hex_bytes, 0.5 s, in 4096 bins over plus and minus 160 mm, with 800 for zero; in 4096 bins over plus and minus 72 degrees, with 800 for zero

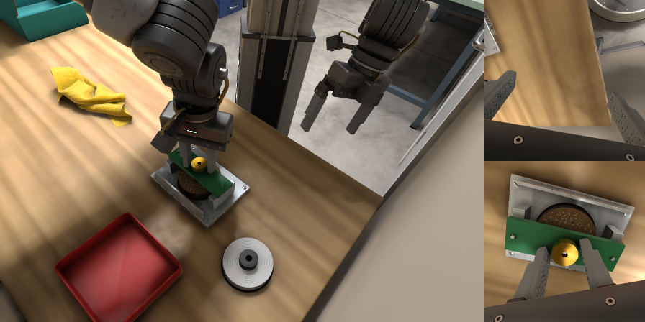R -47 442 358, 0 100 0, -97 0 24, 37. L 209 397 433, -23 95 -19, 92 28 28, 110. Camera 514, 6 77 64, 100 -8 0

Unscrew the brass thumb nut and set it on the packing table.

803803803803803E6FA96800800800800800800000
